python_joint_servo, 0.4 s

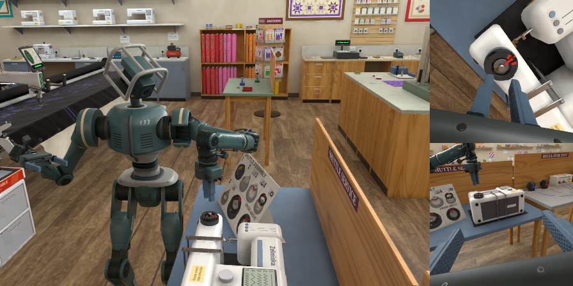R joints -9 32 42 129 -61 81 -54, 333 -266 350, 44 90 -7, 89 -42 18, 110. L joints 83 65 -66 100 -92 106 160, 455 363 295, 5 1 -100, 80 60 5, 23. Torso joints 404. Base. Camera 1564 464 894, -94 -7 -34, -6 100 -2
right.servo_j([-0.157, 0.555, 0.731, 2.246, -1.061, 1.417, -0.939])
right.gripper.move(0.110)
left.servo_j([1.450, 1.138, -1.150, 1.742, -1.611, 1.851, 2.799])
left.gripper.move(0.023)
torso.move(0.404)
base.move(0.000, 0.000, 0.000)

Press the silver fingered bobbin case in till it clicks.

right.servo_j([-0.156, 0.555, 0.730, 2.246, -1.062, 1.417, -0.939])
left.servo_j([1.572, 1.200, -1.051, 1.945, -1.634, 1.916, 2.902])
left.gripper.move(0.070)
